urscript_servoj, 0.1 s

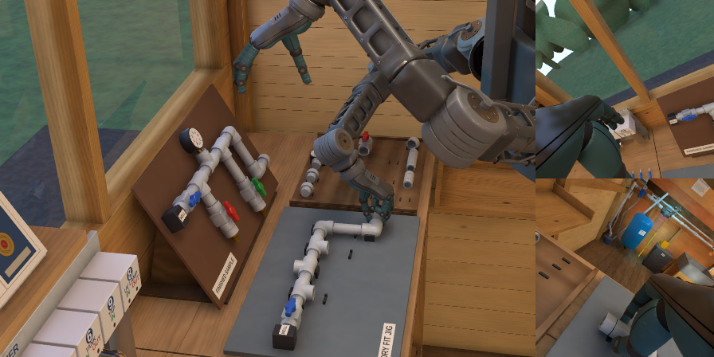R joints 47 54 -74 114 95 -90 -104, 301 -191 38, 1 0 -100, -94 34 0, 10, tips 16 29 125, 16 63 126, 7 45 62, -10 43 56. L joints 111 34 -70 88 -104 101 -130, 566 143 554, 0 0 -100, -100 0 0, 96, tips 15 12 123, 21 -106 124, 4 -106 125, -13 -107 122. Torso joints 629. Base. Camera 686 1536 1107, -6 -88 -47, -99 10 -5
servoj([0.8119, 0.9418, -1.2972, 1.9895, 1.6575, -1.5715, -1.8212]) # right
rq_move(228) # right
set_thumb([0.016, 0.029, 0.125]) # right
set_index([0.016, 0.063, 0.126]) # right
set_middle([0.007, 0.045, 0.062]) # right
set_ring([-0.010, 0.043, 0.056]) # right
servoj([1.9406, 0.5930, -1.2142, 1.5356, -1.8093, 1.7576, -2.2613]) # left
rq_move(0) # left
set_thumb([0.015, 0.012, 0.123]) # left
set_index([0.021, -0.106, 0.124]) # left
set_middle([0.004, -0.106, 0.125]) # left
set_ring([-0.013, -0.107, 0.122]) # left
set_torso([0.629])
set_base([0.000, 0.000, 0.0000])

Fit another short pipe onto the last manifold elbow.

servoj([0.8130, 0.9355, -1.2973, 1.9873, 1.6567, -1.5720, -1.8179]) # right
rq_move(255) # right
set_thumb([0.018, 0.045, 0.120]) # right
set_index([0.018, 0.047, 0.120]) # right
